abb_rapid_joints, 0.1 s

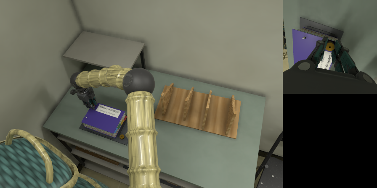R joints 109 -19 57 77 -60 -58 -8, 621 389 109, 1 0 -100, 100 1 1, 23. Torso joints 710. Base. Camera 91 -293 1213, 51 31 -80, 39 -92 -11
MoveAbsJ [109.1,-19.3,56.8,77.5,-60.3,-58.1,-7.9], vmax, fine, tool0;
g_MoveTo 23.4;
Set_torso [710.5];
Set_base [0.0,0.0,0.0];

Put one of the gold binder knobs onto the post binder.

MoveAbsJ [110.4,-20.0,55.3,77.6,-58.0,-56.4,2.1], vmax, fine, tool0;
g_MoveTo 18.6;
